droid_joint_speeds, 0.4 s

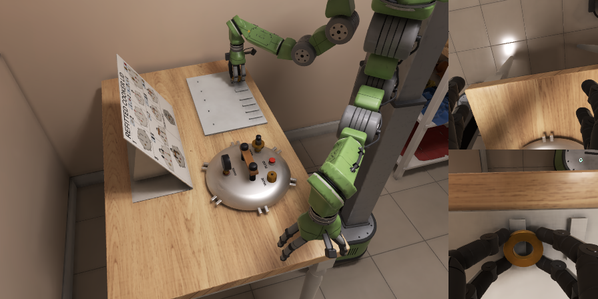R joints 36 -22 53 73 133 130 0, 373 -411 806, 0 0 -100, -11 99 0, 27, tips 18 -22 146, 18 22 146, -18 22 146, -18 -21 146. L joints 52 -6 75 43 121 147 -117, 356 551 938, 0 -1 -100, 100 -8 0, 126, tips 18 74 147, 18 -74 147, -18 -74 147, -18 74 147. Torso joints 716. Base. Camera 613 937 1730, -8 -69 -72, -99 15 -3

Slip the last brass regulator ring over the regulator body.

[-0.58, -0.36, 0.29, 0.31, -0.32, 0.45, 0.27, 0.90, 0.000, 0.006, -0.001, 0.000, -0.009, -0.004, 0.000, -0.006, -0.001, 0.000, 0.009, -0.004, 0.00, 0.00, 0.00, 0.00, 0.00, 0.00, 0.00, 0.00, 0.000, 0.000, 0.000, 0.000, 0.000, 0.000, 0.000, 0.000, 0.000, 0.000, 0.000, 0.000, 0.000, 0.000, 0.000, 0.000]
